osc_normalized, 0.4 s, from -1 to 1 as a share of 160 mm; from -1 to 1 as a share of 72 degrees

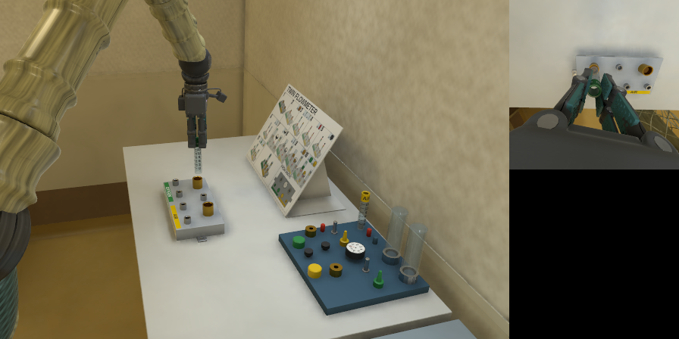R 801 86 190, 0 0 -100, -77 -64 0, 18. Base. Camera -102 -822 743, 71 54 -45, 62 -78 3

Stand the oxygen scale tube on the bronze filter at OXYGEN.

[-0.007, 0.002, -0.039, 0.000, 0.000, 0.000, 0.75, 0.000, 0.000, 0.000]
